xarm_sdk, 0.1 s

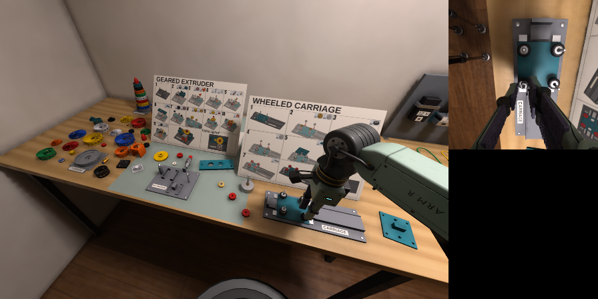R 552 -150 66, 0 0 -100, 100 -2 0, 19. Base. Camera 238 21 522, 73 18 -65, 24 -97 0
arm.set_servo_cartesian([552.1, -150.1, 65.9, 179.7, -0.2, 88.8])
arm.set_gripper_position(136)
base.move(0.0, 0.0, 0.0)

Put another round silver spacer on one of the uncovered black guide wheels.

arm.set_servo_cartesian([552.1, -150.1, 99.8, 179.8, -0.2, 88.8])
arm.set_gripper_position(156)
base.move(0.1, -0.2, 0.0)
